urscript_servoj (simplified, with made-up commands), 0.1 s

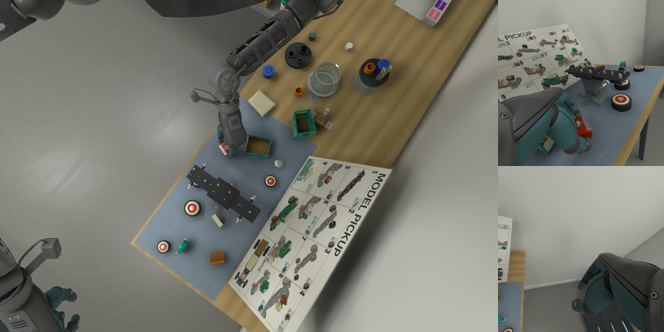R joints 63 82 -57 109 69 -65 33, 545 -433 405, 0 0 -100, 100 -6 0, 11, tips 15 28 125, 15 64 125, 6 44 74, -10 40 66. L joints -14 8 -65 99 -53 -65 95, 254 -98 35, 18 -28 -94, -97 -22 -12, 24, tips 15 -20 124, 15 -74 125, 7 -45 63, -10 -43 56. Torso joints 581. Base. Camera 492 -100 1040, -16 5 -99, 28 96 1
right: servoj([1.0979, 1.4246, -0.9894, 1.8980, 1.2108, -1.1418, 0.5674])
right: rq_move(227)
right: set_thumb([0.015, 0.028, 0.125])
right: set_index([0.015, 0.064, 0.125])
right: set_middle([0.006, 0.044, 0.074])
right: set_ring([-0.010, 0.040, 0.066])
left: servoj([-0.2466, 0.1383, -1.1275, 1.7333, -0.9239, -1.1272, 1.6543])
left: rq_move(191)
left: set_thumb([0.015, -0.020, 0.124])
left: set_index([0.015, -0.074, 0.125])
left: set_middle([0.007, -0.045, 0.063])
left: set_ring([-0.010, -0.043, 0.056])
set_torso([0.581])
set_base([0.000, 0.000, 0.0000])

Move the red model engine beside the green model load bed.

right: set_thumb([0.014, 0.028, 0.125])
right: set_index([0.015, 0.064, 0.126])
right: set_middle([0.006, 0.043, 0.074])
left: servoj([-0.2459, 0.1356, -1.1242, 1.7179, -0.9244, -1.1185, 1.6661])
left: rq_move(232)
left: set_thumb([0.016, -0.037, 0.121])
left: set_index([0.016, -0.058, 0.122])
set_base([0.000, 0.000, 0.0001])
